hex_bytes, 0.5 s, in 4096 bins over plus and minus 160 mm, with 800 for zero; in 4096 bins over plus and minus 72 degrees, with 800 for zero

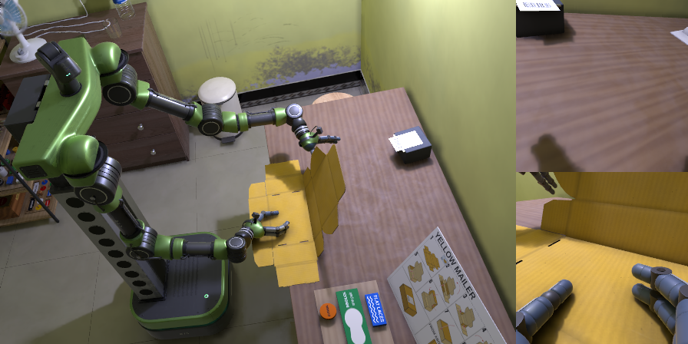R -166 1561 1031, 86 27 44, 49 -14 -86, 62, tips 0 -40 145, 12 39 147, -12 39 147. L 61 1491 1262, 73 56 -39, -37 -14 -92, 126, tips 0 104 126, 12 -102 129, -12 -101 129. Base. Camera 2339, -12 77 63, 99 16 0

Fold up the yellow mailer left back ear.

8008008008008008007688007F380380080080080080080066C6BF73886E74A7710008006F98B380090C8B18008FC8A9800800800
